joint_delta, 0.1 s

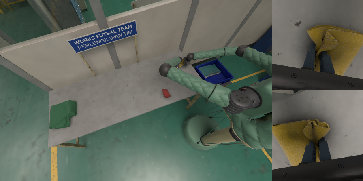R joints 66 19 -92 82 55 -73 -18, 839 38 821, 24 -1 -97, -97 5 -24, 9. L joints 86 34 -121 89 70 -49 -26, 848 192 821, 24 -1 -97, 97 -5 24, 12. Torso joints 814. Base. Camera 0 905 2160, 46 -7 -88, -33 -94 -9

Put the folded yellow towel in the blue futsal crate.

R510501513500525483490496 L513503510498543480461495 B500500500
